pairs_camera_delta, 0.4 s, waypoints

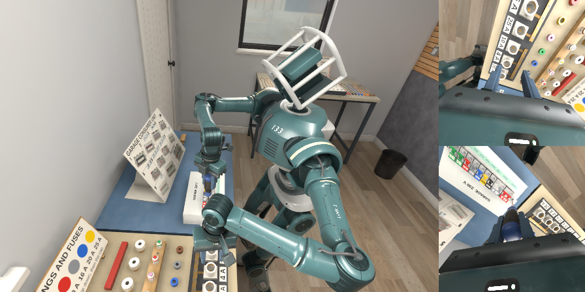R -38 140 867, -6 81 58, 79 40 -47, 29. L -20 321 672, -8 81 58, -98 3 -17, 42. Base. Camera 847, 6 -81 -58

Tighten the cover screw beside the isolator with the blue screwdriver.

R: position x=+3 y=+5 z=-1 rotation rx=-3.2 ry=+41.3 rz=+29.4 grip=-29 | L: position x=+0 y=+0 z=+0 | base forward=+0 left=+0 turn_left=+0.0
